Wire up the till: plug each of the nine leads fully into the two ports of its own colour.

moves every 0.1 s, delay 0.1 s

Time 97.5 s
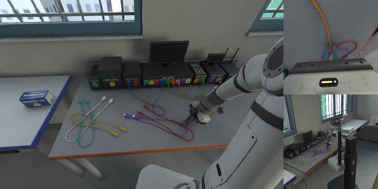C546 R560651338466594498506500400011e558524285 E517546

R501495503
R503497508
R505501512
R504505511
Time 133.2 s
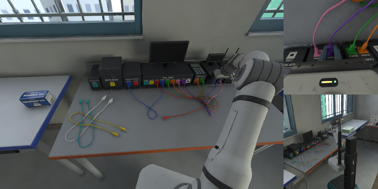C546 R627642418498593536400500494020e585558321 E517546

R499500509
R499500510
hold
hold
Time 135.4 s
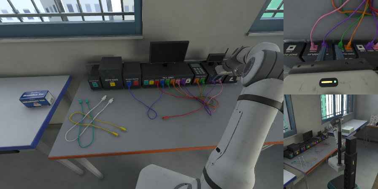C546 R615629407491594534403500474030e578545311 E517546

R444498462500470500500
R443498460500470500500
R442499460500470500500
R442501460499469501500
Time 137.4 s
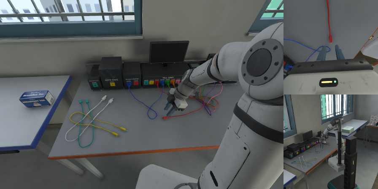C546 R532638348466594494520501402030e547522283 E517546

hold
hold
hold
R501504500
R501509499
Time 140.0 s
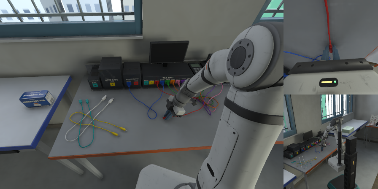C546 R533651348465594494519501402011e548526292 E517546

R494470505500504500500
R489462510500508500500
R484468517500519500500
R479481522500529500500
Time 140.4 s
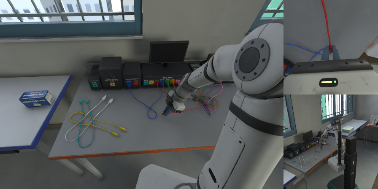C546 R530639351465594497510501400011e546523283 E517546

R474490527500535500500
R471493530500536500500
R470494532500536501500
R470496532500536501500
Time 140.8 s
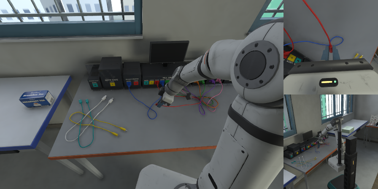C546 R519635362468594513462500408011e542523283 E517546

R469498533500536500500
R467500533501536500500
R467501534501536501500
R467503534500535501500
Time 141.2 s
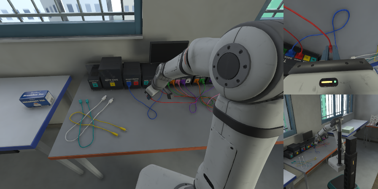C546 R505634378480594529418500443011e535525289 E517546

R468505533500535501500
R470506532500534501500
R476507527500528501500
R484508523500519500500
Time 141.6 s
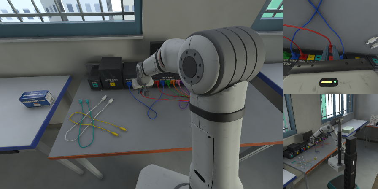C546 R493637391494594534401499485011e525532299 E517546

R490510520500510500500
R494511518
R497509513
R499506509
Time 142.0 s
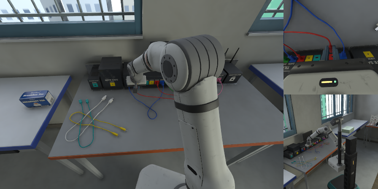C546 R489641398497594534400499494011e521537306 E517546

R500503504
R500502502
hold
hold
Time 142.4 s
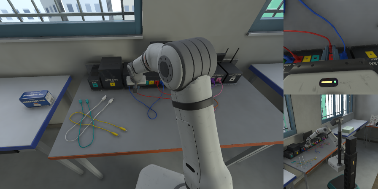C546 R489642399497594534400499494011e521538307 E517546

R500500504501501500500
R500501509502501500500
R499501513
R499500514502500500500
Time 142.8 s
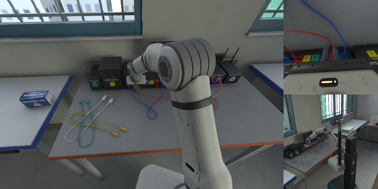C546 R489642403497593536400499494011e521539309 E517546

R499499512
R499500509
R499500507
R500499506
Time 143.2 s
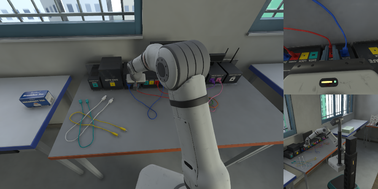C546 R489642407497593537400499494011e520541311 E517546

R500499506
R500500506
R499500508
R500500509
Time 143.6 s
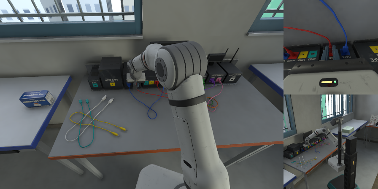C546 R489642408497593536400499494011e520542313 E517546

R500499510
R500499511
R500500511
hold
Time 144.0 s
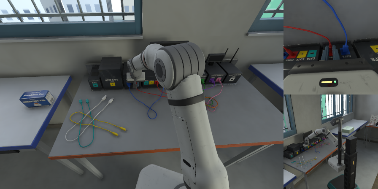C546 R489642410497593535400499494011e520543314 E517546

hold
R500500504
R500500501503500500510
R500500500
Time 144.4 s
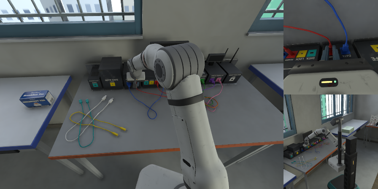C546 R489642410497593536400499494011e520543314 E517546

hold
hold
hold
hold
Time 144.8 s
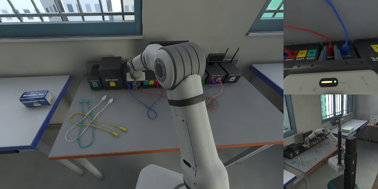C546 R489642410497593538400500494021e520542313 E517546

R501492497499500500500
R500484494
R494473486498500501500
R484469477497498501505
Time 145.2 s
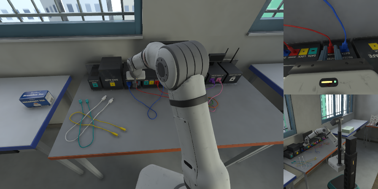C546 R488637407497593536400499494021e520540310 E517546

R469475468498495500500
R457487462499493499509
R450495459500492500500
R450497459500492500512
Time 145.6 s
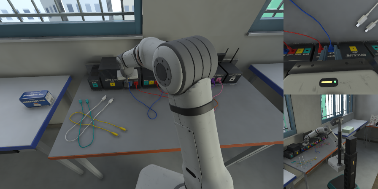C546 R472630392494594534401499486021e517534300 E517546

R450498459500492500500
R449502459499492500500
R449504459499492501500
R450507460500492501500
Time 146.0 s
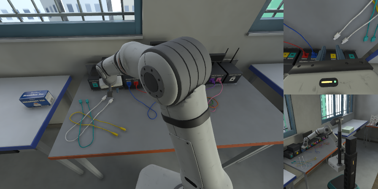C546 R451630375490594533403499474033e510533293 E517546

R451509461500492500500
R454511464500493500500
R462511469500494500500
R470511475500495501500
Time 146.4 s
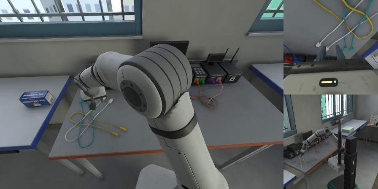C546 R433634361487594532406499465033e501535289 E517546

R477508482499496501500
R483507487
R489505491500498500500
R493502494
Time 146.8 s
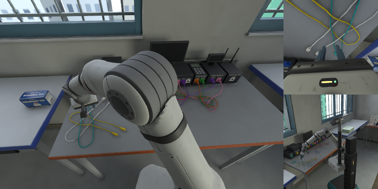C546 R424637354485594532408499461033e497537287 E517546

R496500497
hold
hold
R500500500
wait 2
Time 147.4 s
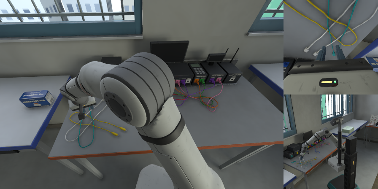C546 R424637354485594532408499461033e497537287 E517546

R500504500500500500494
R500509500500500500482
R499518501
R499524501
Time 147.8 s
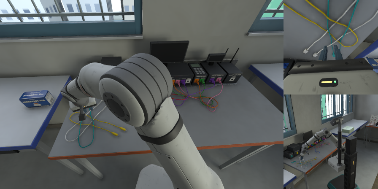C546 R423641354485594532408499461015e495538288 E517546

R499525501
R500521501
R500514500
R500509500
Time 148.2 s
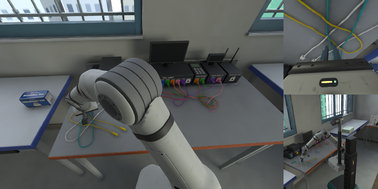C546 R423650354485594532408499461015e492541291 E517546

hold
hold
R500502500500500499485
hold
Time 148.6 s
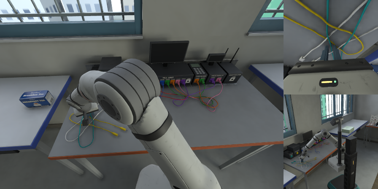C546 R423651354485594532408499461015e492542291 E517546

hold
hold
hold
hold
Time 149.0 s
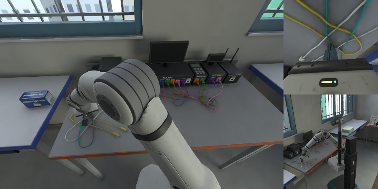C546 R423650354485594532408499461002e491542291 E517546

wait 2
R503496497
R506491493
R509487487500499500500
R512486483500498500500
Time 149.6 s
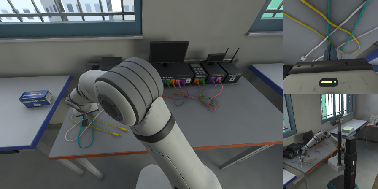C546 R425648351485594532408499460002e494539288 E517546

R514488480500497500500
R516491480499496500500
R518494481499496500500
R520494484500497500500
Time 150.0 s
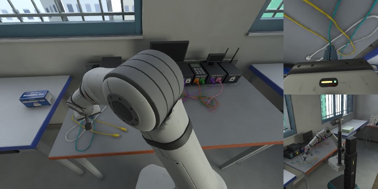C546 R431644344484594531410499456002e501533283 E517546

R523495488500497500500
R525496492500496500500
R526497496500496499500
R526498499500496499500
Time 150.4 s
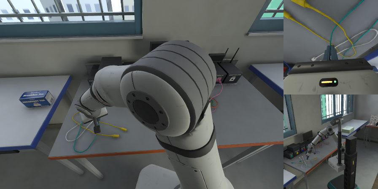C546 R441642340482594530413499451002e508528279 E517546

R527499501500496499500
R527500502500496500500
R527501502500496500500
R526503503500496500500
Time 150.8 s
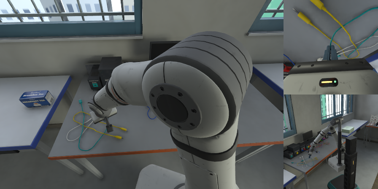C546 R452642340481594529416499446002e515525278 E517546

R526505505500496500500
R525507506500497500500
R525509506500497499500
R524510506500497499500
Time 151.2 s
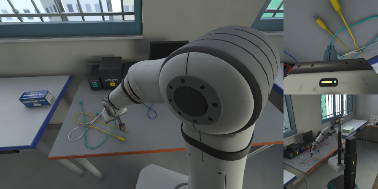C546 R463645342479594528419500442002e519524278 E517546

R523511507500497500500
R522511507500497500500
R518510506500498500500
R514509504
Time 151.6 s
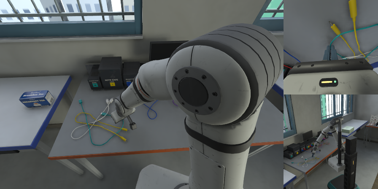C546 R472650345478594527421499439002e521525281 E517546

R508506502
R504503501500499500516
hold
R500500500500500500500
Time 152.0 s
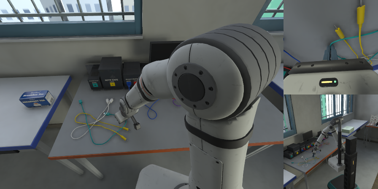C546 R474651346478594527422499438005e521525282 E517546

R500500500
hold
hold
hold
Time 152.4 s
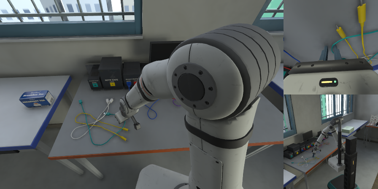C546 R474651346478594527422500438018e521525282 E517546

hold
R500492500
R500482500
R498465501
R493455503500498500510
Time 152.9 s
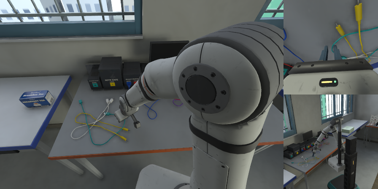C546 R474644346478594527421499438018e525523278 E517546

R481461507500486500500
R470477512500473500515
R462493516500466500500
R460502516500466500500
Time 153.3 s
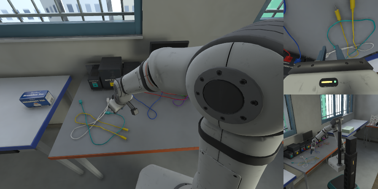C546 R463633350471594519444500417033e524523279 E517546

R464508513500470500500
R471511511500475500500
R479509508500481500500
R484507506500486501500
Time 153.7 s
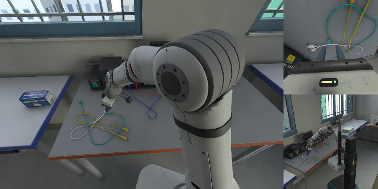C546 R450636355466594507478500402033e516529289 E517546

R489505504500491501500
R494503503500494500500
R497501501
R499501500
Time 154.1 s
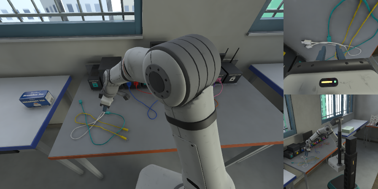C546 R447638356466594504488500401033e513532293 E517546

R500500500
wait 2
R500500500
R500501500
R501504500
R502509501501501500496
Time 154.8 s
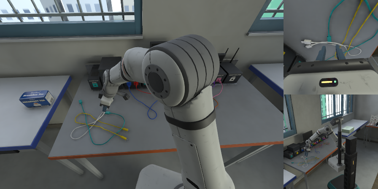C546 R447638356466594504488500401033e513532293 E517546

R503517502501502500500
R503523502500502500500
R503524502
R502521501
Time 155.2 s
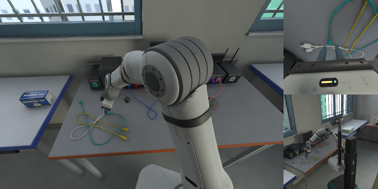C546 R448646357466594505486500401029e511534296 E517546

R501515500
R500509500
R500504500
hold
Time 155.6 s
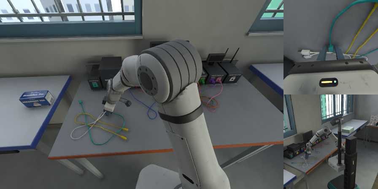C546 R448651357465594505485500401029e510536298 E517546

hold
R500501500500500500471
hold
hold
hold
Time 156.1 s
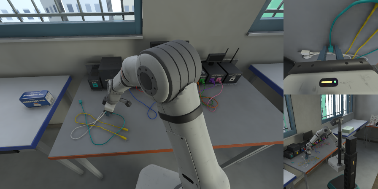C546 R448651357465594505485500401017e510536298 E517546

hold
hold
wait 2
R507500499
R516497498501501500500
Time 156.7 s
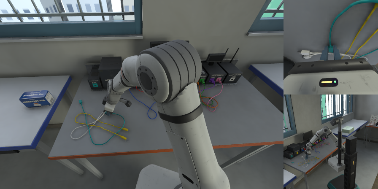C546 R450651357465594505485500401016e511535298 E517546

R528484497501504500500
R535470497500508500500
R539465504500514500500
R539469514500521500500
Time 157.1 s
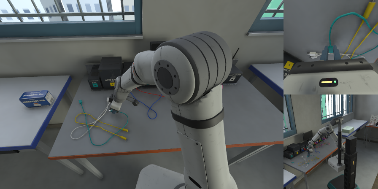C546 R462642357466593510474501403016e520528290 E517546

R538478525499529500500
R538486532499534500500
R539493536500536500500
R540496537500536500500
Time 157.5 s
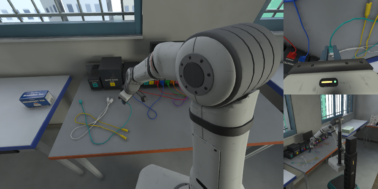C546 R478635369473593523435499424016e527526288 E517546

R543498538500536500500
R545501541500536499500
R546504541500535499500
R543507539500533500500
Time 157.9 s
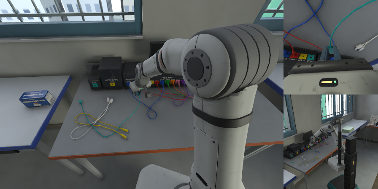C546 R497635385487594532406499466016e529528294 E517546

R533509533501527500500
R522510527501519499500
R511511522500509499500
R505511518500503500500
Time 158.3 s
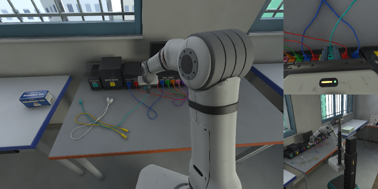C546 R507639397497594535400499494016e530533303 E517546

R501509513
R500506508
R499503504
R500502502
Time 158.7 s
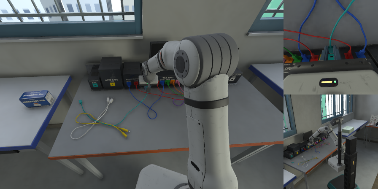C546 R507642401497594535400499494016e529535306 E517546

hold
R500500500
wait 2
R500499503501500500500
R500499507
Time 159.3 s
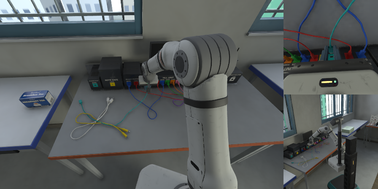C546 R507642401497593536400499494016e529535307 E517546

R500500511502500500500
R499500512502500500500
R499500511502500500500
R500499509
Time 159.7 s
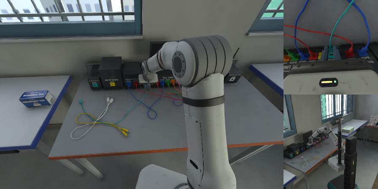C546 R507642406497592538400499494016e529537309 E517546

R500500507501500500500
R500500506
R499500506
R499500506
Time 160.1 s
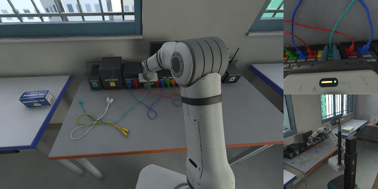C546 R507642408497592538400499494016e528538311 E517546

R499500507
R499500508
R499500509
R499500508
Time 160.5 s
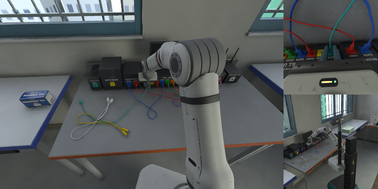C546 R507642410497593537400499494016e528540313 E517546

R499500508
hold
hold
R500500504
R500499501502500500510
